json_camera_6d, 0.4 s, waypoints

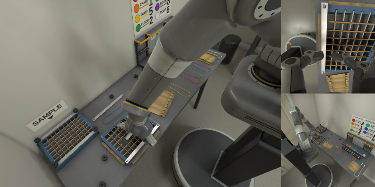R 2 209 713, 5 62 78, -75 -49 44, 19, tips 0 -23 157, 30 123 158, 0 19 159, -30 123 158. Base. Camera 1556, -7 -64 -77
{"arm": {"position": [0.002, 0.209, 0.713], "rotation": [-0.656, 0.610, -0.445, -0.753, -0.488, 0.441], "gripper": 0.019, "thumb": [0.000, -0.023, 0.157], "index": [0.030, 0.123, 0.158], "middle": [0.000, 0.019, 0.159], "ring": [-0.030, 0.123, 0.158]}, "base": [0.000, 0.000, 0.000]}

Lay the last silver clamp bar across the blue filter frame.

{"arm": {"position": [-0.103, 0.115, 0.789], "rotation": [-0.656, 0.612, -0.442, -0.753, -0.486, 0.444], "gripper": 0.022, "thumb": [0.000, -0.023, 0.158], "index": [0.030, 0.124, 0.157], "middle": [0.000, 0.022, 0.160], "ring": [-0.030, 0.124, 0.157]}, "base": [0.000, 0.000, 0.000]}
